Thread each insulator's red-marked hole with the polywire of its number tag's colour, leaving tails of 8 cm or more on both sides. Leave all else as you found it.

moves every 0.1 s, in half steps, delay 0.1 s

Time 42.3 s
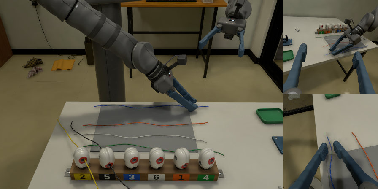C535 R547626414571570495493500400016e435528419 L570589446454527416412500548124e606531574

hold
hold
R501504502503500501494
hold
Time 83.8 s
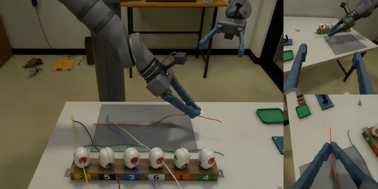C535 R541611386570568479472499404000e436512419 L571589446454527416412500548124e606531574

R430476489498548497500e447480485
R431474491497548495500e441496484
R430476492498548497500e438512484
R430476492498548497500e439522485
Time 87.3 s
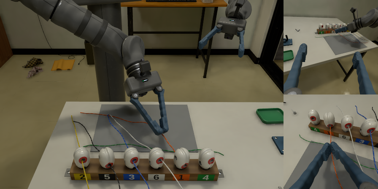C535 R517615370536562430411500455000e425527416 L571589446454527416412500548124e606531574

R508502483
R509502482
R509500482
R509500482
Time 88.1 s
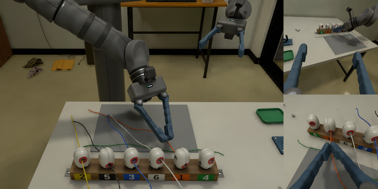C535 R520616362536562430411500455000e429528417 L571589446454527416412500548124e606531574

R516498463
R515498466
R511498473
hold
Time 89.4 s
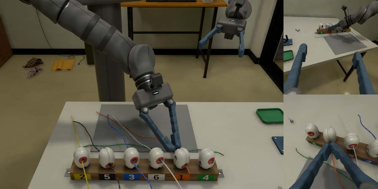C535 R523615355536562430411500455000e432529418 L571589446454527416412500548124e606531574

hold
hold
hold
R496504505503498501500
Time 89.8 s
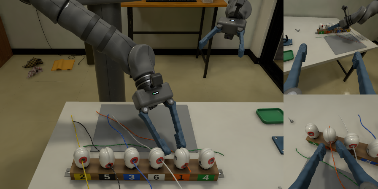C535 R523615355536562430411500455028e432529418 L571589446454527416412500548124e606531574

R490512517507492503500
R478522529512484507500
R467532544516476509500e447496485
R460534551517470510500e428502483
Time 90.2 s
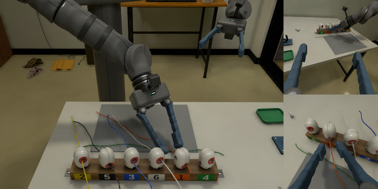C535 R521617358538565434413500450028e430528417 L571589446454527416412500548124e606531574

R458530552513464508500
R459522550506458506500
R456518546504456502500
R454514546502456499500
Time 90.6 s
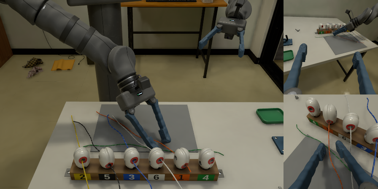C535 R515622366547570447425499434028e419528415 L571589446454527416412500548124e606531574

R455512545502458499500
R460510541500464500500
R471508532500472500500
R478506522500480500500
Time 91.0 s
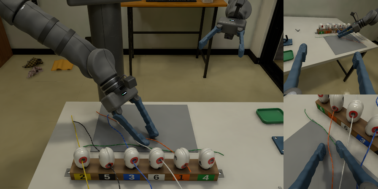C535 R508624373557571458441499419028e407527414 L571589446454527416412500548124e606531574

hold
hold
hold
hold
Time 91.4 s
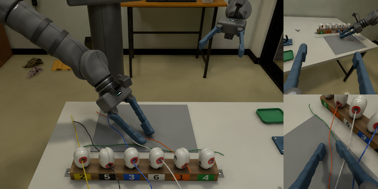C535 R506625375560570462447500415028e403527414 L571589446454527416412500548124e606531574

R508500497500506500500
R517500493500512500500
R522500493500516500500
R522500493500516500500
hold
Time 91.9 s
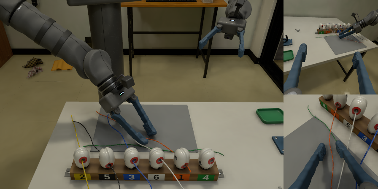C535 R508625375558571459442500419028e406527414 L571589446454527416412500548124e606531574

R511502498500506500500
hold
hold
hold
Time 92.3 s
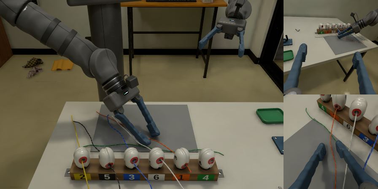C535 R510625374556571457439500421028e408528414 L570589446454527416412500548124e606531574

R500500500500500500472
hold
hold
hold
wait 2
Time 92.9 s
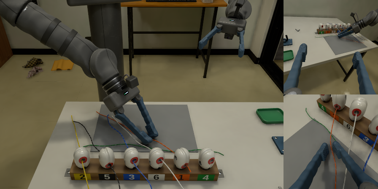C535 R510625374556571457439500421001e408528414 L571589446454527416412500548124e606531574

R502498496500502500500
R512492485501508502500
R524486472502514503500
R532480462503518505500
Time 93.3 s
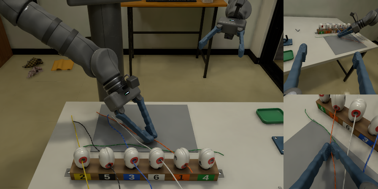C535 R511624373555571456437500422000e408528414 L570589446454527416412500548124e606531574

R536480457503522505500e564480505
R536478454503524505500e560494507
R537480451505526504500e554506509
R537482451506528506500e556514511
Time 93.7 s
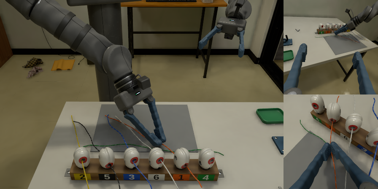C535 R516621366547573451428500430000e418525415 L570589446454527416412500548124e606531574

R534484453506528506500
R530486458505526504500
R524488464504524502500
R516492477
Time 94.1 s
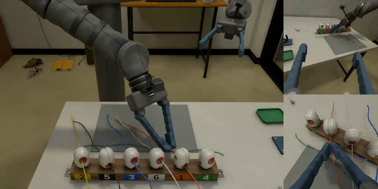C535 R521618358538576448419500441000e427526416 L571589446454527416412500548124e606531574

hold
hold
R502500499498502501500
hold
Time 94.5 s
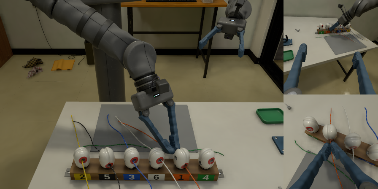C535 R523618356535577446416501446000e432527418 L570589446454527416412500548124e606531574

hold
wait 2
R500500500500500500516
hold
hold
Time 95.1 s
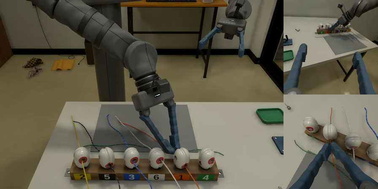C535 R523618356535576445416500446000e432527418 L571589446454527416412500548124e606531574

hold
hold
hold
R498498501
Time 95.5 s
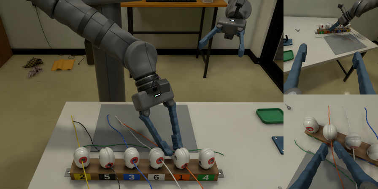C535 R523618356535576446416500446016e432527418 L571589446454527416412500548124e606531574

R495480513
R491460526500498500500
R501456533499488498500
R515466533497478495500
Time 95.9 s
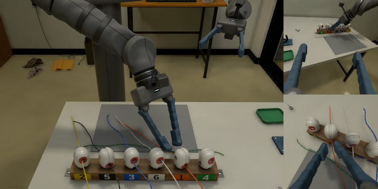C535 R522613359536576446417500445016e429523417 L571589446454527416412500548124e606531574

R531486528496466493500
R541500521494458492500
R548512514495454489500
R551518511495452489500
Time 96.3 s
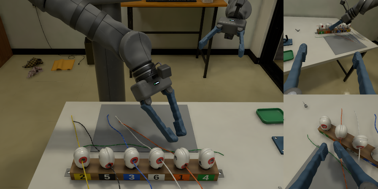C535 R527612363547574451427501431016e427522416 L571589446454527416412500548124e606531574

R552522513495450489500
R554522512492452488500
R552516506491458487500e576476524
R547508505491462487500e585472530
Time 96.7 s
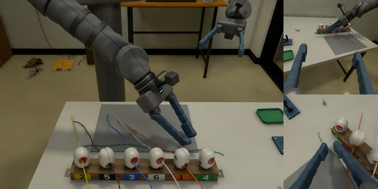C535 R535616365562569464448502414016e430524417 L570589446454527416412500548124e606531574

R541504504493464490500e566494526
R536510507496462493500e542528520
R533522514497460495500
R531532513497464495500
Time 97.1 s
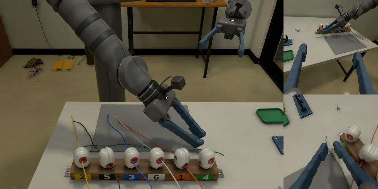C535 R542617365573564475467501406016e441523421 L570589446454527416412500548124e606531574

R526534509497474495500
R517540508498484497500
R511542505e510568518
R504534502
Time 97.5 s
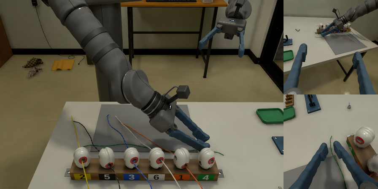C535 R546623367577562485481500402016e446536425 L571589446454527416412500548124e606531574

hold
R499508498
hold
hold
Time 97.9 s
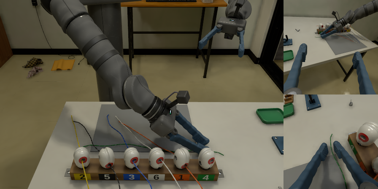C535 R546625367577562485481500402016e446540425 L571589446454527416412500548124e606531574

hold
R500504500500500500492
R500504500500500500492
R500504500500500500492
hold
R500504500500500500487
hold
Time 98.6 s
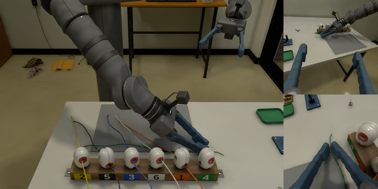C535 R546625367577562485481500402006e446540426 L571589446454527416412500548124e606531574

hold
hold
hold
hold
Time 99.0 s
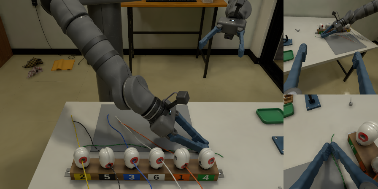C535 R546625367577562485481500402000e446540426 L571589446454527416412500548124e606531574

R501494502
R501478502
R501460504500504500500e475456478
R500442514500508500500e460434469
R501438523500512500500
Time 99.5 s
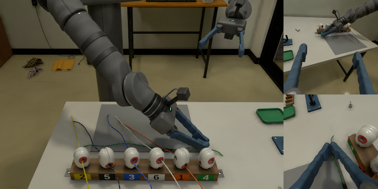C535 R546621367577562484480500402000e443535423 L571589446454527416412500548124e606531574

R502444528500512500500
R501460523500510500500
hold
hold
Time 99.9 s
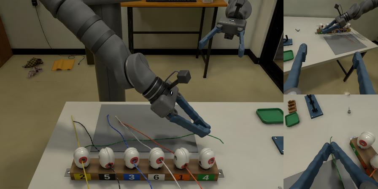C535 R547614371576562479474500403000e439527420 L571589446454527416412500548124e606531574

R499496503
hold
hold
hold
R491494501500510500500
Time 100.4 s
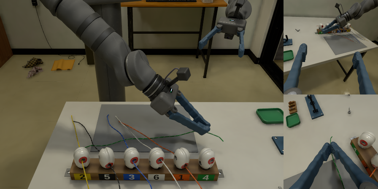C535 R546613372576562479473500404000e438525420 L571589446454527416412500548124e606531574

R483488504499520498500
R471480507499532498500
R462474511498538497500
R456468513498544497500
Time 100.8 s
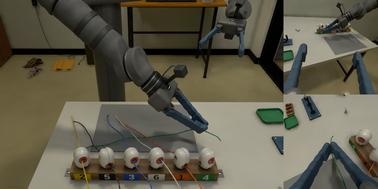C535 R544612372574561472465500406000e434523418 L571589446454527416412500548124e606531574

R451466514498548497500
R453466512498548497500
R453470510498550497500
R460476505498550497500
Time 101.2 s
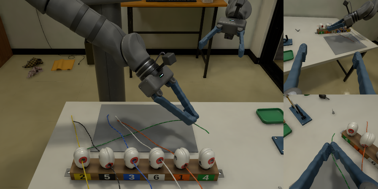C535 R537607374566560454443500418000e425523416 L571589446454527416412500548124e606531574

R466484499498548497500
R477502484496544498500
R486520468497536499500
R499532460497528499500
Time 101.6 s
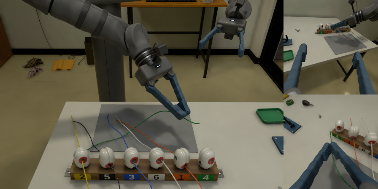C535 R531604374552558438423500436000e424525416 L571589446454527416412500548124e606531574

R506536459497522499500
R507526471
R506516484
R503506493500502500500
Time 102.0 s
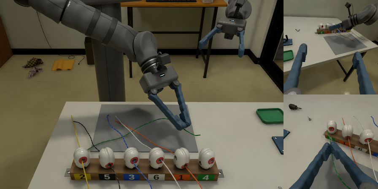C535 R531609368544557430415500447000e430531418 L571589446454527416412500548124e606531574

hold
hold
hold
R502500499507506503500
R502500496513514505500
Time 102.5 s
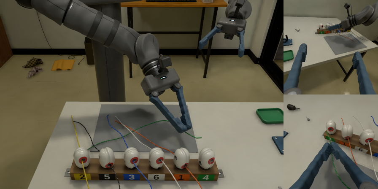C535 R532610367543557430415500448000e431532418 L571589446454527416412500548124e606531574

R503498493520522508500
R504500492527528511500
R503498491531532513500
R506498491532534512500
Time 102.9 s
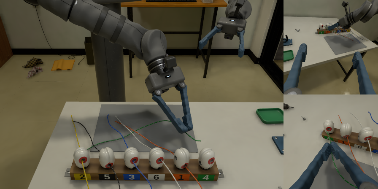C535 R532610366534565432410501456000e436530419 L571589446454527416412500548124e606531574

R506498494532532512500
R506500494531530513500
R505500497524524510500
R504500499519518507500
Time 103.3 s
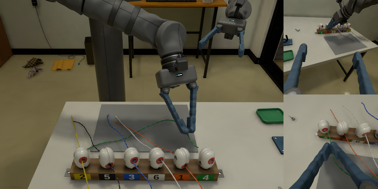C535 R533610365516579441403501475000e448529425 L571589446454527416412500548124e606531574

R501500502511512505500
R500500500
hold
hold
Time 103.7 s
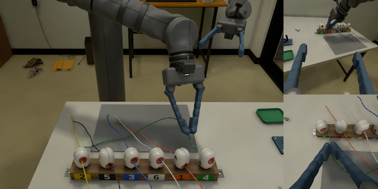C535 R533610365510583445402500482000e451530426 L571589446454527416412500548124e606531574

hold
hold
hold
R507502503497504499500
R512502504494510499500
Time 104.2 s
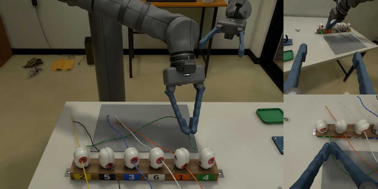C535 R533610365510583445402500482000e452530427 L571589446454527416412500548124e606531574

R520504508489516498500
R523502509487520499500
R523502509489518498500
R518500505490514499500
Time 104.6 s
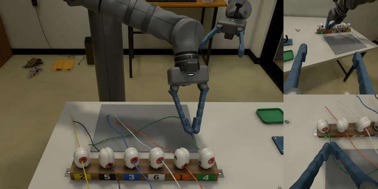C535 R536610365506581441401500489000e457532430 L571589446454527416412500548124e606531574

R509502503
hold
R504500502499502498500
R500500500
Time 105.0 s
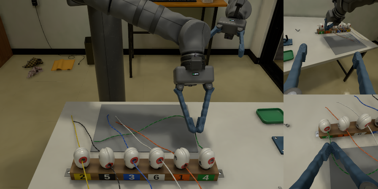C535 R538610366503578438400500495000e461533434 L571589446454527416412500548124e606531574

hold
hold
R496498498503496501500
R493498497506490501500
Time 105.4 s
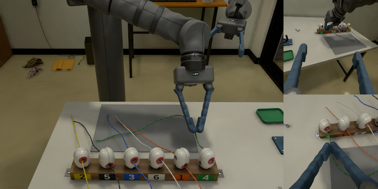C535 R538610366503578438400500496000e461533433 L571589446454527416412500548124e606531574

R489496495511484502500
R487496495513480501500
R487496495511482502500
R489496495508484502500
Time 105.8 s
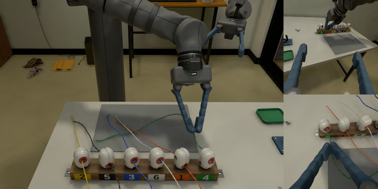C535 R537610366506581441401500489000e457532430 L571589446454527416412500548124e606531574

hold
hold
hold
R500500500502500499500
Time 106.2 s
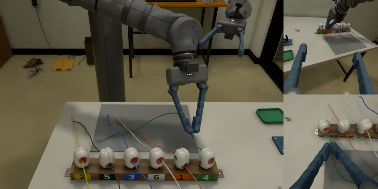C535 R535609365510583445402500482000e454531428 L571589446454527416412500548124e606531574

hold
hold
R504500495
R507500488
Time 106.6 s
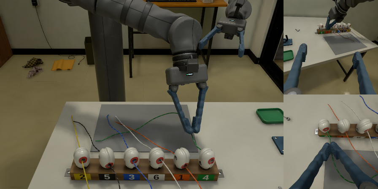C535 R535609365510583445402500482000e453531428 L571589446454527416412500548124e606531574

R509498484
R509498482
R508498480
R508498480
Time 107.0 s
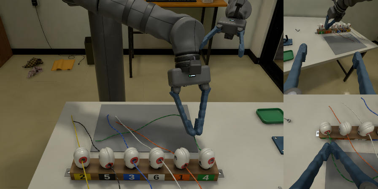C535 R536609362510583446402500482000e455532429 L571589446454527416412500548124e606531574

R510498479
R512498475
R515498468
R514498467
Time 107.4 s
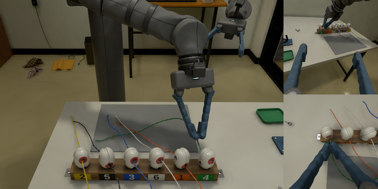C535 R538609358510583446402500482000e462535434 L571589446454527416412500548124e606531574

R508500476
hold
R501500494
hold
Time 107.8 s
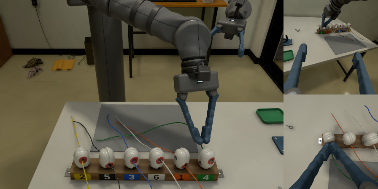C535 R539609355510583446402500482000e467537440 L570589446454527416412500548124e606531574

hold
hold
R500500500500500500528
hold
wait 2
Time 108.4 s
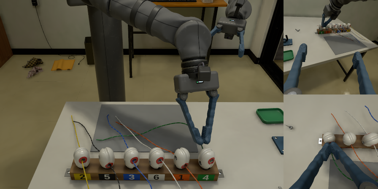C535 R539609355510583446402500482000e468537440 L571589446454527416412500548124e606531574

hold
hold
R502500499498498501500
R499504503496494501500
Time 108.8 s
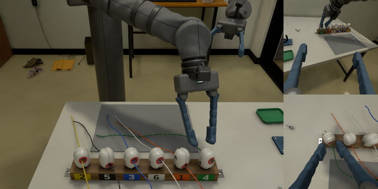C535 R539609355510583446402500482028e468537440 L571589446454527416412500548124e606531574

R497510509493486497500
R491518518489476495500e404474418
R485526527486468493500
R482530534483462492500
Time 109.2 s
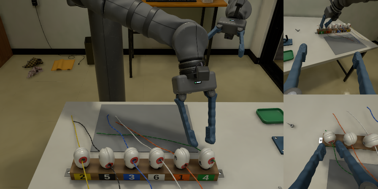C535 R539610356516580442404500474028e456534430 L571589446454527416412500548124e606531574

R478534539483460492500
R478532539484458491500
R476530540487458492500
R471528539491456494500
